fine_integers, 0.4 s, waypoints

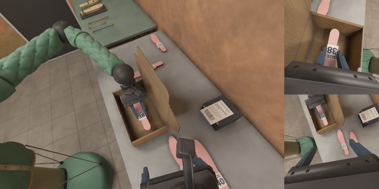R 754 -77 284, -2 47 -88, 100 3 0, 110. L 698 173 70, 12 -56 -82, -98 -22 0, 32. Base. Camera 731 -95 658, -1 54 -84, 97 -20 -13
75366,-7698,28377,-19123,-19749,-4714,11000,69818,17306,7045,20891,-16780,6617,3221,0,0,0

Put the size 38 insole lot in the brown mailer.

75381,-7682,28365,-19122,-19748,-4711,11000,69863,17293,2475,20919,-16778,6612,2170,5,2,2
